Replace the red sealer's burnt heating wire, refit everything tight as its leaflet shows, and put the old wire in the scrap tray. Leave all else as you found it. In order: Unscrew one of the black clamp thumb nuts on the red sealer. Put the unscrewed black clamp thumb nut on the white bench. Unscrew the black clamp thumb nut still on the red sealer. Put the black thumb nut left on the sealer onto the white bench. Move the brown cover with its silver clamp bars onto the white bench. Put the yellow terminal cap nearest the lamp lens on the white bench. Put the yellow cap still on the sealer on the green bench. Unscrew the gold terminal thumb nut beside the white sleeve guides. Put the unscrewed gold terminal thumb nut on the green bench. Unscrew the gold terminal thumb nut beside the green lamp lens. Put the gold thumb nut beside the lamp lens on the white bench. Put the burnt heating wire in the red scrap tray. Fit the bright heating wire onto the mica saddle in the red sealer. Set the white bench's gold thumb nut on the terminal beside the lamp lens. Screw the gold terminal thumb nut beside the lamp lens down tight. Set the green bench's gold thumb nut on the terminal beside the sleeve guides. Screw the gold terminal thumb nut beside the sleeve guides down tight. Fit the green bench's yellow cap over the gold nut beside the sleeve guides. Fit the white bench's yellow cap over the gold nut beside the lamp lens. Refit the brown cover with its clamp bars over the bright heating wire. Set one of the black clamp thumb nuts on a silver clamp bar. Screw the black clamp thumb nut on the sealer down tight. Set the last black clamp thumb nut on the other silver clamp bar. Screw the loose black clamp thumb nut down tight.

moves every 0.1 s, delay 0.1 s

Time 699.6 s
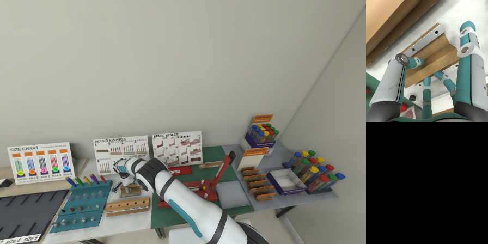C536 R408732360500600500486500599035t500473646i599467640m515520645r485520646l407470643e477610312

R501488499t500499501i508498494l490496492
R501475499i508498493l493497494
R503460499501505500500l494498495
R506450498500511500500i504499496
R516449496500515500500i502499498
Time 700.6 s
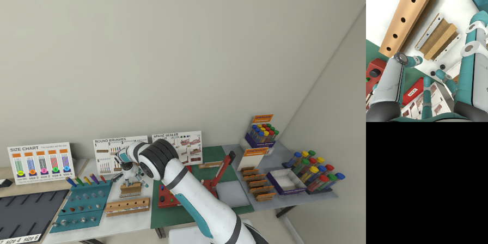C536 R422704357499600500516500599042t500471647i609465632m517523646r483523646l388464630e488579308

R502499499
hold
hold
Rt500495502i502499499m503505502r496504502l501501501
Rt500478505i494502504m513518505r487518505l509503506
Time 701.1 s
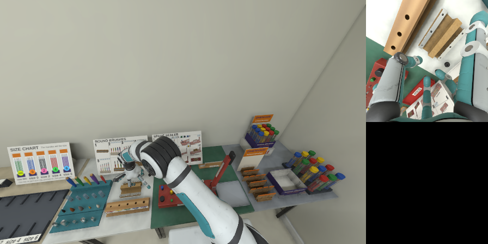C536 R425704357500600500518500598042t500470647i609465632m517523646r483523647l388464630e489578308

Rt500458504i484505511m525535504r475535504l518506512
Rt500451499i479507513m530542499r470542499l522507513
Rt500465496i482506510m524533495r476533495l516505508
Rt500480495m513518495
Rr495507497
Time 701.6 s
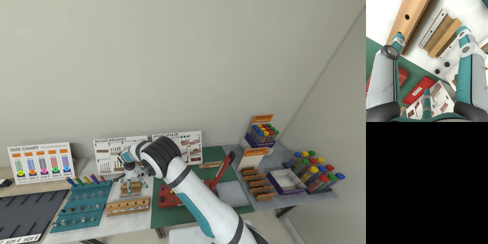C536 R425704357500600500518500598154t500415649i588471646m550569649r450569649l414472647e489578308

hold
Rt500501499m500500499r500500499
R504499499t500509499i496501500m498497499r502497499l504501499
R507499498t500512500i493502500m496494500r504494500l507502500
R510499498t500511500i491503500m495493500r505492500l509503500
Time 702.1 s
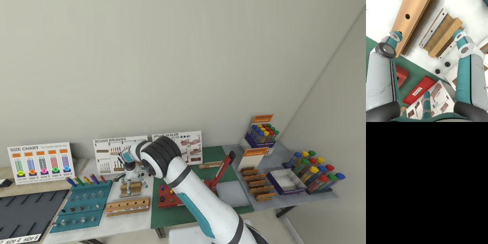C536 R426704357500600500518500598155t500417647i583473647m551570647r449570647l418473647e490577308

R512499497t500507500i490503500m494492500r506492500l509503500
R514499496t500505500i490503500m494492500r506492500l510503500
R516499496t500504500i490503500m494491500r506492500l510503500
R518499496t500504500i490504500m494491500r506491500l510503500
R520499495t500505500i490504500m494491500r507491500l510503500
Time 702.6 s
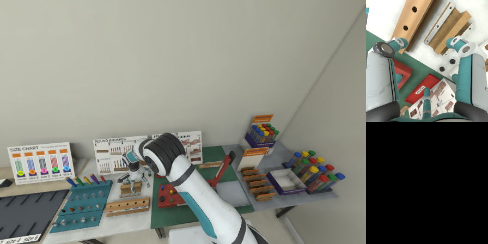C536 R433704355500600500518500598127t500428647i567478647m541557647r458557647l433478647e492574307

R521499495t500506500i490503500m493491500r507491500l510503500
R521499495t500507500i489503500m493491500r507491500l510503500
R521499496t500508500i489503500m493491500r506491500l510504500
R521499495t500508500i489504500m493491500r506491500l511504500
R521499495t500509500i489504500m493491500r507491500l511504500
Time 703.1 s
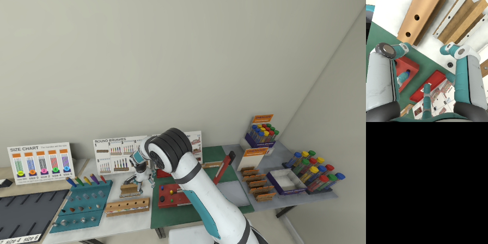C536 R443704353500600500518500598097t500438647i552483647m532544647r468544647l448483647e497568307

R521499495t500508500i489504500m493490500r507490500l511503500
R521499496t500509500i489503500m493490500r507490500l511503500
R521500495t500510500i489503500m493490500r507490500l511504500
R521500495t500511500i489504500m493491500r507490500l511504500
R521499495t500511500i489504500m493491500r507490500l511504500
